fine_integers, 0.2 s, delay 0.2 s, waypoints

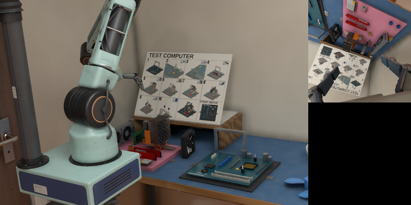R 530 266 245, 69 4 -73, -45 81 -38, 138. Base. Camera -940 -894 726, 79 55 -27, 55 -83 -8
52968,26599,24477,-7618,22723,-2471,13800,0,0,0

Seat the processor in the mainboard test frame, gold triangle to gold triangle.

51260,19722,23545,-2731,27506,-2090,13800,23,-10,4
